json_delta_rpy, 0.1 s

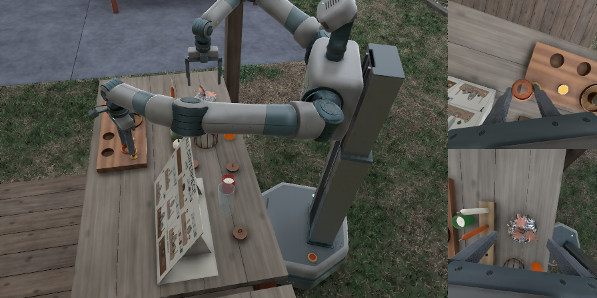R 559 -148 172, 0 0 -100, -95 -31 0, 128. L 750 304 136, -1 0 -100, 74 -67 0, 54. Base. Camera 206 1177 1065, 13 -71 -70, -98 -20 2

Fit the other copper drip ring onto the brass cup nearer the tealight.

{"left": {"position": {"x": 2.8, "y": -9.1, "z": -4.9}, "grip": 0.35}}
